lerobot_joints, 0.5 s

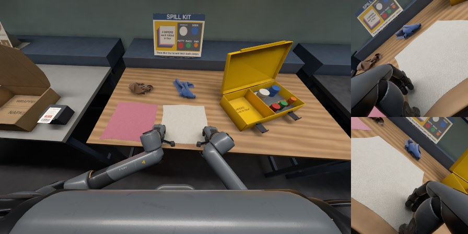R joints -20 23 -32 124 -14 -65 41, 410 -177 24, -1 0 -100, 100 -6 -1, 38, tips 17 20 124, 26 74 125, 6 74 125, -13 40 66. L joints 6 39 -59 121 -10 -73 68, 420 80 27, 0 1 -100, -100 5 0, 37, tips 17 -20 123, 26 -74 125, 6 -73 124, -13 -40 67. Torso joints 716. Base. Head 0 55. Camera 122 0 660, 57 0 -82, 0 -100 0
{"right_j1.pos": -20.1, "right_j2.pos": 23.4, "right_j3.pos": -31.7, "right_j4.pos": 124.0, "right_j5.pos": -13.7, "right_j6.pos": -65.5, "right_j7.pos": 40.5, "right_grip.pos": 39, "right_thumb_x.pos": 16.6, "right_thumb_y.pos": 19.9, "right_thumb_z.pos": 123.9, "right_index_x.pos": 26.0, "right_index_y.pos": 74.3, "right_index_z.pos": 125.1, "right_middle_x.pos": 5.6, "right_middle_y.pos": 73.5, "right_middle_z.pos": 124.9, "right_ring_x.pos": -13.1, "right_ring_y.pos": 40.0, "right_ring_z.pos": 66.4, "left_j1.pos": 6.0, "left_j2.pos": 38.8, "left_j3.pos": -59.1, "left_j4.pos": 120.9, "left_j5.pos": -10.1, "left_j6.pos": -73.3, "left_j7.pos": 68.0, "left_grip.pos": 39, "left_thumb_x.pos": 16.6, "left_thumb_y.pos": -19.8, "left_thumb_z.pos": 123.4, "left_index_x.pos": 26.0, "left_index_y.pos": -74.0, "left_index_z.pos": 124.6, "left_middle_x.pos": 5.6, "left_middle_y.pos": -73.4, "left_middle_z.pos": 124.4, "left_ring_x.pos": -13.1, "left_ring_y.pos": -40.2, "left_ring_z.pos": 66.9, "t1.pos": 716.0, "forward.pos": 0.0, "left.pos": 0.0, "turn_left.pos": 0.0, "pan.pos": 0.1, "tilt.pos": 55.1}

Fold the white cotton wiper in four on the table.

{"right_j1.pos": -20.3, "right_j2.pos": 23.2, "right_j3.pos": -31.8, "right_j4.pos": 122.9, "right_j5.pos": -14.1, "right_j6.pos": -64.3, "right_j7.pos": 40.8, "right_grip.pos": 39, "right_thumb_x.pos": 16.7, "right_thumb_y.pos": 19.9, "right_thumb_z.pos": 123.9, "right_index_x.pos": 26.3, "right_index_y.pos": 73.4, "right_index_z.pos": 124.6, "right_middle_x.pos": 5.6, "right_middle_y.pos": 73.5, "right_middle_z.pos": 124.7, "right_ring_x.pos": -13.3, "right_ring_y.pos": 40.0, "right_ring_z.pos": 66.5, "left_j1.pos": 6.5, "left_j2.pos": 38.7, "left_j3.pos": -60.1, "left_j4.pos": 119.6, "left_j5.pos": -10.5, "left_j6.pos": -72.6, "left_j7.pos": 69.1, "left_grip.pos": 39, "left_thumb_x.pos": 16.6, "left_thumb_y.pos": -19.6, "left_thumb_z.pos": 123.5, "left_index_x.pos": 26.0, "left_index_y.pos": -73.7, "left_index_z.pos": 124.7, "left_middle_x.pos": 5.6, "left_middle_y.pos": -73.6, "left_middle_z.pos": 124.4, "left_ring_x.pos": -13.1, "left_ring_y.pos": -40.2, "left_ring_z.pos": 67.4, "t1.pos": 716.4, "forward.pos": 0.2, "left.pos": 0.0, "turn_left.pos": 0.0, "pan.pos": 0.1, "tilt.pos": 55.1}
